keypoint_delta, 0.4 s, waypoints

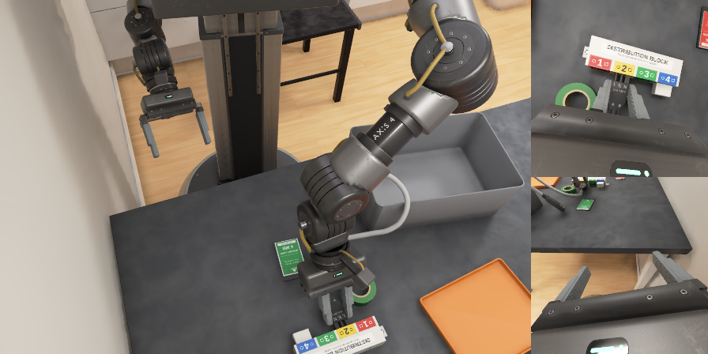R -182 764 623, 32 50 -80, -87 -18 -46, 110. L 136 799 259, 17 86 -47, -94 0 -34, 29. Base. Camera 822, 0 82 58, 100 -1 0

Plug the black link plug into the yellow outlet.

R500501500 L503501492529498506475498486 B500500500
